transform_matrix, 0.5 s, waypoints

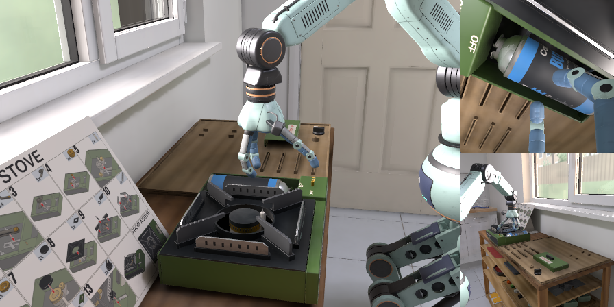R 437 367 113, 0 0 -100, 100 -1 0, 96, tips 0 -112 126, 24 14 146, -24 14 146. Base. Camera 292 1243 497, 22 -90 -37, -97 -22 -3
matrix: 0.010 1.000 0.000 0.437 1.000 -0.010 0.005 0.367 0.005 0.000 -1.000 0.113; gripper: 0.096; thumb: 0.000 -0.112 0.126; index: 0.024 0.014 0.146; middle: -0.024 0.014 0.146
base: 0.000 0.000 0.000

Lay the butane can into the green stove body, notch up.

matrix: 0.015 0.942 0.336 0.369 1.000 -0.015 -0.002 0.367 0.003 0.336 -0.942 0.094; index: 0.024 0.014 0.147; middle: -0.024 0.013 0.146
